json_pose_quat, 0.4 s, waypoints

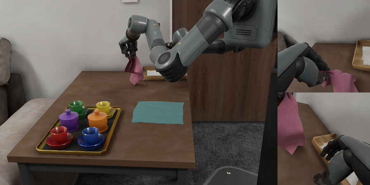R 487 22 77, 8 12 -99, 91 -41 2, 48, tips 17 15 124, 26 78 124, 6 79 124, -13 40 67. L 583 147 173, 3 -21 -98, -97 23 -7, 0, tips 15 -39 123, 24 -52 125, 6 -56 122, -14 -43 56. Base. Camera -338 1290 584, 57 -73 -38, -80 -60 -4
{"right": {"position": [0.487, 0.022, 0.077], "rotation": [0.028, -0.838, -0.541, -0.066], "gripper": 0.048, "thumb": [0.017, 0.015, 0.124], "index": [0.026, 0.078, 0.124], "middle": [0.006, 0.079, 0.124], "ring": [-0.013, 0.040, 0.067]}, "left": {"position": [0.583, 0.147, 0.173], "rotation": [0.056, 0.615, -0.781, 0.091], "gripper": 0.000, "thumb": [0.015, -0.039, 0.123], "index": [0.024, -0.052, 0.125], "middle": [0.006, -0.056, 0.122], "ring": [-0.014, -0.043, 0.056]}, "base": [0.000, 0.000, 0.000]}

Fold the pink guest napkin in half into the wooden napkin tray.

{"right": {"rotation": [0.030, -0.836, -0.543, -0.068], "gripper": 0.047, "thumb": [0.017, 0.015, 0.123], "index": [0.026, 0.079, 0.125]}, "left": {"position": [0.591, 0.176, 0.148], "rotation": [0.055, 0.606, -0.788, 0.091], "thumb": [0.019, -0.060, 0.114], "index": [0.023, -0.036, 0.118], "middle": [0.006, -0.051, 0.120], "ring": [-0.013, -0.043, 0.056]}}
